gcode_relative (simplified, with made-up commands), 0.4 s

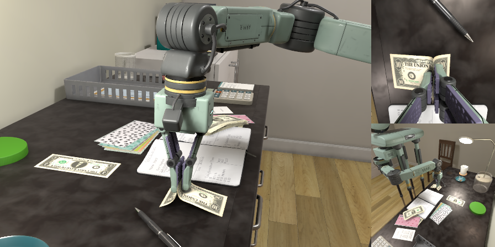R -16 493 40, 0 0 -100, -6 100 0, 1. Camera -564 326 336, 91 27 -33, 30 -95 3

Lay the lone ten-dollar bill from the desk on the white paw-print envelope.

G91 G1 X27.5 Y28.7 Z64.3 A0.6 B0.3 C-21.4 S0.0
